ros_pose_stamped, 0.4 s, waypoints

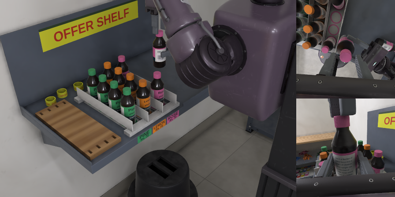R 473 -63 184, 26 97 0, 97 -26 0, 48. L 473 -61 277, 0 0 -100, 17 -99 0, 42. Base. Camera -314 784 743, 59 -58 -56, -71 -70 -2
right_pose: {position: {x: 0.4729, y: -0.0630, z: 0.1840}, orientation: {x: -0.561, y: -0.430, z: -0.562, w: 0.430}}
right_gripper: {position: 0.0477}
left_pose: {position: {x: 0.4731, y: -0.0615, z: 0.2771}, orientation: {x: -0.996, y: -0.085, z: 0.002, w: 0.002}}
left_gripper: {position: 0.0423}
base: {forward: 0.0000, left: 0.0000, turn_left: 0.000}

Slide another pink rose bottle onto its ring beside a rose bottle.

right_pose: {position: {x: 0.4729, y: -0.0629, z: 0.1844}, orientation: {x: -0.560, y: -0.430, z: -0.563, w: 0.430}}
right_gripper: {position: 0.0419}
left_pose: {position: {x: 0.4724, y: -0.0610, z: 0.2570}, orientation: {x: -0.996, y: -0.085, z: 0.002, w: 0.001}}
base: {forward: 0.0001, left: -0.0002, turn_left: 0.000}
